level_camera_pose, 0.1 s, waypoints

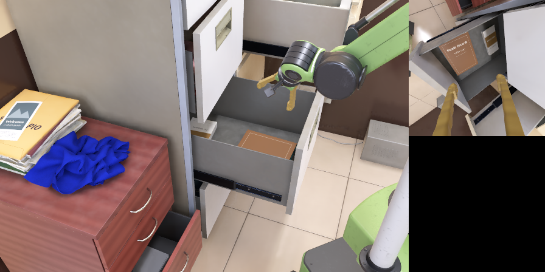R 195 711 996, -8 81 58, -77 -42 47, 96. Camera 1112, -2 66 75, 100 3 0
R549678499492581558423458547096

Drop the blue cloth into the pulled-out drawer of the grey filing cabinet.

R544682496488585551426458553096
